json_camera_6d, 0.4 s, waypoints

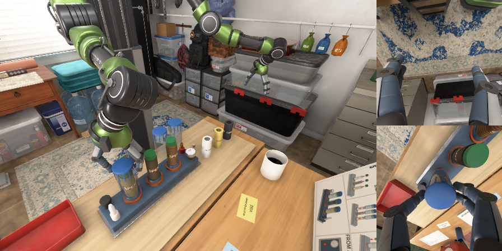R -177 113 465, 1 81 59, 100 -3 4, 51, tips 0 -33 145, 12 34 147, -12 35 146. L 392 -221 1002, 0 81 59, -55 -49 68, 126, tips 0 75 145, 12 -74 147, -12 -74 147. Base. Camera 1383, -1 -81 -59
{"right": {"position": [-0.177, 0.113, 0.465], "rotation": [-0.049, -0.584, 0.810, 0.999, -0.034, 0.036], "gripper": 0.051, "thumb": [0.000, -0.033, 0.145], "index": [0.012, 0.034, 0.147], "middle": [-0.012, 0.035, 0.146]}, "left": {"position": [0.392, -0.221, 1.002], "rotation": [-0.835, 0.327, -0.443, -0.550, -0.489, 0.677], "gripper": 0.126, "thumb": [0.000, 0.075, 0.145], "index": [0.012, -0.074, 0.147], "middle": [-0.012, -0.074, 0.147]}, "base": [0.000, 0.000, 0.000]}

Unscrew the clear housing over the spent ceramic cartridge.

{"right": {"position": [-0.177, 0.114, 0.464], "rotation": [-0.771, -0.367, 0.520, 0.636, -0.461, 0.618], "gripper": 0.032, "thumb": [0.000, -0.003, 0.134], "index": [0.012, 0.008, 0.139], "middle": [-0.012, 0.008, 0.140]}, "left": {"position": [0.392, -0.221, 1.002], "rotation": [-0.835, 0.327, -0.443, -0.550, -0.489, 0.677], "gripper": 0.126, "thumb": [0.000, 0.075, 0.145], "index": [0.012, -0.074, 0.147], "middle": [-0.012, -0.074, 0.147]}, "base": [0.000, 0.000, 0.000]}
